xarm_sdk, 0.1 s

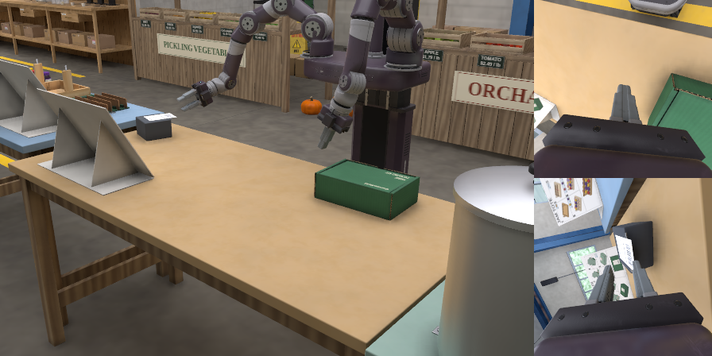R 390 -625 115, 90 -27 -34, -33 10 -94, 35. L 450 144 119, 10 -37 -92, -2 93 -38, 0. Base. Camera 1817 1150 662, -69 -63 -36, -67 74 0
right.set_servo_cartesian([389.7, -625.3, 115.1, -109.9, -0.2, -106.9])
right.set_gripper_position(312)
left.set_servo_cartesian([450.3, 144.1, 119.3, -157.7, 5.1, -176.7])
left.set_gripper_position(0)
base.move(0.0, 0.0, 0.0)

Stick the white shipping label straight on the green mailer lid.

right.set_servo_cartesian([389.2, -627.9, 113.2, -109.9, -0.1, -106.9])
left.set_servo_cartesian([450.0, 141.3, 119.9, -157.8, 5.1, -176.8])
left.set_gripper_position(4)
base.move(0.0, 0.1, 0.0)
